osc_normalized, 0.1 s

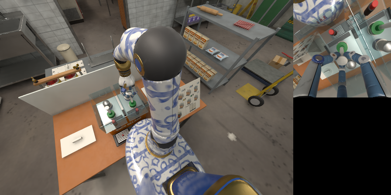R 369 25 348, -21 6 -98, 85 50 -15, 9, tips 0 -14 146, 11 6 146, -10 6 146. Base. Camera 1 116 878, 47 -27 -84, -49 -87 0

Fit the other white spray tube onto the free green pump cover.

[-0.001, -0.001, -0.008, 0.000, 0.000, 0.000, 1.00, 0.000, 0.000, 0.000, 0.000, 0.000, 0.000, 0.000, 0.000, 0.000, 0.000, 0.000, 0.000]
